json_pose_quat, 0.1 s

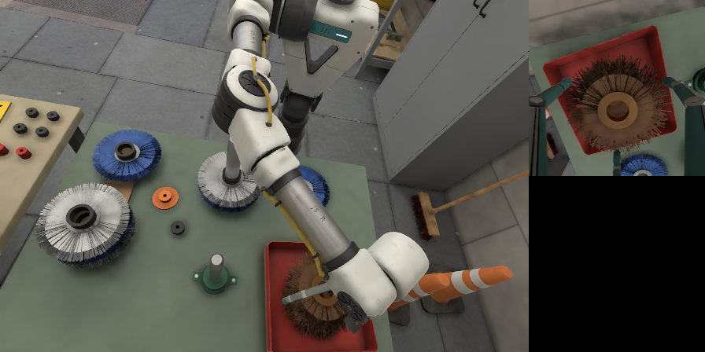R 627 165 111, -1 0 -100, -56 -83 0, 175, tips 0 -100 196, 88 51 196, -89 52 195. Base. Camera 785 -73 782, -54 3 -84, -22 96 17
{"arm": {"position": [0.627, 0.165, 0.111], "rotation": [0.001, 0.956, -0.292, -0.004], "gripper": 0.175, "thumb": [0.000, -0.100, 0.196], "index": [0.088, 0.051, 0.196], "middle": [-0.089, 0.052, 0.195]}, "base": [0.000, 0.000, 0.000]}

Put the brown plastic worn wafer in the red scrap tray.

{"arm": {"position": [0.628, 0.183, 0.090], "rotation": [-0.002, 0.956, -0.292, -0.001], "thumb": [0.000, -0.079, 0.202], "index": [0.057, 0.032, 0.205], "middle": [-0.060, 0.036, 0.204]}}
